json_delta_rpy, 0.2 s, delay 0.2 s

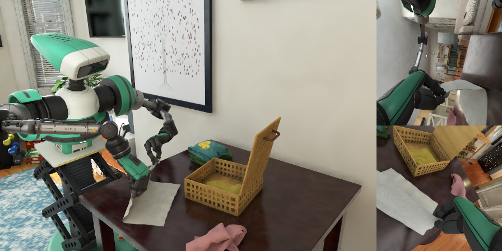R 574 -102 854, -20 -13 -97, 82 51 -24, 0, tips 13 42 125, 24 51 126, 3 49 127, -10 43 56, -22 42 51. L 447 105 849, 69 -50 -53, 25 85 -47, 0, tips 14 -40 125, 25 -48 125, 7 -48 125, -10 -43 56, -22 -42 51. Camera 1264 -603 1352, -63 71 -32, 75 66 -3

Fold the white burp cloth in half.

{"right": {"position": {"x": 5.4, "y": 3.4, "z": -6.3}, "rotation": {"roll": -0.6, "pitch": 0.7, "yaw": 0.0}}, "left": {"position": {"x": 6.0, "y": 3.4, "z": -5.6}, "rotation": {"roll": -0.4, "pitch": 3.0, "yaw": 3.0}}}
